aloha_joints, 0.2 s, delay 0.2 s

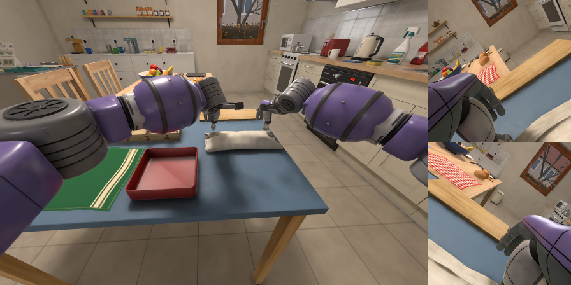R joints 126 41 -82 75 -128 52 -137, 772 -229 50, 27 -1 -96, 96 2 27, 61, tips 15 9 125, 21 85 125, 4 85 125, -13 85 122. L joints 133 8 -93 63 46 -63 69, 765 -26 59, 27 0 -96, -96 -1 -27, 30, tips 15 -24 124, 21 -69 125, 4 -70 125, -13 -70 122. Torso joints 199. Base. Camera 236 -4 334, 82 -4 -57, -5 -100 0
[2.316, 0.140, -1.616, 1.107, 0.795, -1.102, 1.196, 0.32, 0.015, -0.024, 0.124, 0.021, -0.069, 0.125, 0.004, -0.070, 0.125, -0.013, -0.070, 0.122, 2.196, 0.722, -1.435, 1.307, -2.226, 0.900, -2.393, 0.64, 0.015, 0.009, 0.125, 0.021, 0.085, 0.125, 0.004, 0.085, 0.125, -0.013, 0.085, 0.122, 0.199, 0.000, 0.000, 0.000]

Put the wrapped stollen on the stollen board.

[2.449, 0.175, -1.557, 1.173, 0.951, -1.236, 1.110, 0.32, 0.015, -0.024, 0.124, 0.021, -0.070, 0.126, 0.004, -0.070, 0.125, -0.013, -0.070, 0.122, 2.297, 0.724, -1.403, 1.322, -2.144, 1.009, -2.450, 1.00, 0.015, -0.012, 0.123, 0.021, 0.102, 0.125, 0.004, 0.107, 0.125, -0.012, 0.105, 0.121, 0.199, 0.000, 0.000, 0.000]
